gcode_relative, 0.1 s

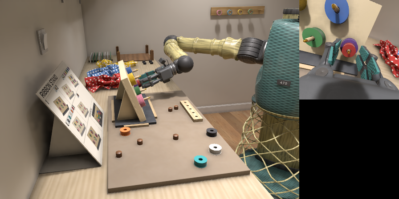R 632 -547 898, 72 -60 -34, -64 -77 0, 55. Base. Camera 1474 235 1262, -70 -61 -37, -65 76 -2

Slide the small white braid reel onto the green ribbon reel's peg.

G91 G1 X0.5 Y17.3 Z2.1 A1.3 B1.2 C0.0 S55.3
